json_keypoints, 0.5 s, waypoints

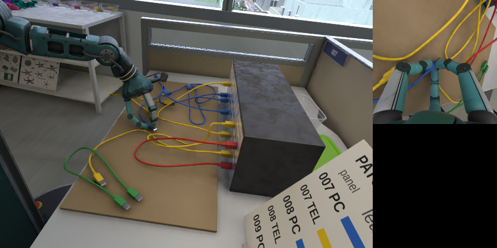R 317 -158 25, 6 -59 -81, -83 -48 28, 12, tips 0 -15 150, 11 6 150, -13 8 151. Base. Camera 35 -687 442, 52 64 -57, 81 -59 7
{"arm": {"points": [309.7, -87.6, 122.2, 330.1, -150.8, 20.9, 303.9, -165.8, 29.9], "thumb": [0.0, -14.6, 150.2], "index": [10.7, 6.2, 150.2], "middle": [-13.1, 7.6, 150.8]}, "base": [0.0, 0.0, 0.000]}

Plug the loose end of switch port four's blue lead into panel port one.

{"arm": {"points": [310.7, -89.3, 134.5, 324.9, -154.7, 34.4, 308.2, -164.2, 40.2], "thumb": [0.0, -9.9, 148.6], "index": [7.7, 4.2, 148.2], "middle": [-7.1, 0.6, 146.8]}, "base": [0.2, 0.0, 0.000]}
